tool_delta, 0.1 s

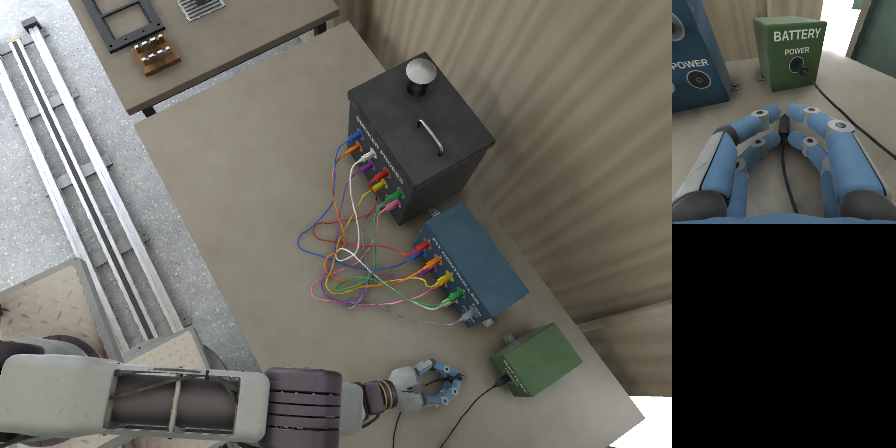R 256 1148 22, 92 34 20, 22 -1 -98, 6, tips 19 -11 147, 18 11 147, -18 12 147, -18 -12 147. Base. Camera 1175, 0 95 32, 100 0 0

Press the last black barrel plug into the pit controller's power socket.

R500500500500500500494t500505500i500494500m500494500r500506500 B500500500
